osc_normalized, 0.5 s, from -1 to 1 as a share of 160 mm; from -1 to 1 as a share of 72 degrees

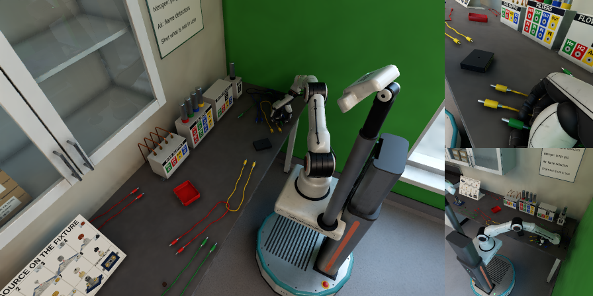R 402 -446 838, -22 32 -92, 82 57 0, 10, tips 25 45 154, 25 89 156, 9 62 101, -14 57 92, -30 56 83. Base. Camera -9 833 2049, 39 -55 -73, -86 -51 -7

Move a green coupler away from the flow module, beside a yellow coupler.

[-0.015, -0.002, 0.072, 0.000, 0.000, 0.000, 0.86, 0.000, 0.010, 0.000, 0.001, -0.008, -0.001, 0.002, 0.000, 0.014, 0.001, 0.001, 0.010, 0.001, -0.003, 0.009, 0.000, 0.000, 0.000]
